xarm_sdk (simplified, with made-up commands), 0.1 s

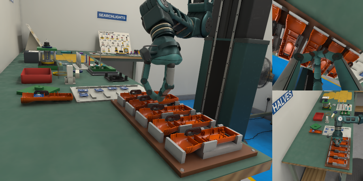R 291 176 70, 0 0 -100, 8 -100 0, 0, tips 0 -7 151, 7 4 150, -7 4 150. Base. Camera 537 634 225, -35 -90 -27, -94 34 8
arm.set_servo_cartesian([290.8, 176.2, 69.6, 179.8, 0.3, 4.9])
arm.set_gripper_position(0)
arm.move_thumb(0.0, -6.9, 151.2)
arm.move_index(7.4, 4.3, 149.9)
arm.move_middle(-7.5, 4.3, 149.6)
base.move(0.0, 0.0, 0.0)

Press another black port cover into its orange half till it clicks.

arm.set_servo_cartesian([293.0, 137.5, 83.6, 179.9, 0.3, 4.8])
arm.move_thumb(0.0, -0.3, 147.6)
arm.move_index(5.4, 2.7, 149.1)
arm.move_middle(-5.6, 2.8, 148.8)
base.move(-0.1, 0.0, 0.0)
